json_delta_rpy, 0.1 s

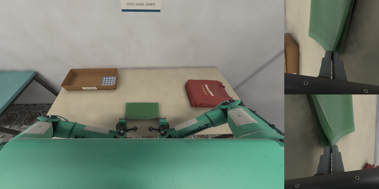R 405 -142 850, 81 1 -59, 59 2 81, 3. L 400 137 849, 80 2 -60, -60 0 -80, 4. Base. Head 0 55. Camera 126 0 1583, 57 0 -82, 0 -100 0

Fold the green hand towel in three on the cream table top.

{"right": {"position": {"x": 2.5, "y": 0.0, "z": 1.7}, "rotation": {"roll": 0.0, "pitch": 0.5, "yaw": 0.0}}, "left": {"position": {"x": 2.5, "y": -0.5, "z": 1.7}, "rotation": {"roll": 0.0, "pitch": 0.6, "yaw": 0.0}}}
